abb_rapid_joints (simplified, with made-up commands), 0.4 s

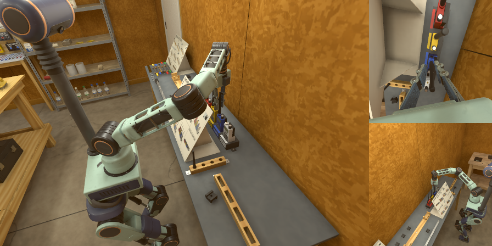R joints -152 -64 -88 79 -65 97 -61, 566 135 1037, 0 0 -100, 91 40 0, 26. Torso joints 330. Base. Camera 183 -639 1590, 19 77 -61, 95 -30 -9
MoveAbsJ [-152.2,-64.4,-87.8,78.7,-65.3,96.9,-61.0], v10, fine, tool0;
g_MoveTo 25.8;
Set_torso [329.7];
Set_base [0.0,0.0,0.0];

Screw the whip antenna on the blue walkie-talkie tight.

MoveAbsJ [-151.9,-65.3,-88.4,79.8,-66.1,95.6,-111.7], v40, fine, tool0;
Set_base [0.1,0.0,0.0];
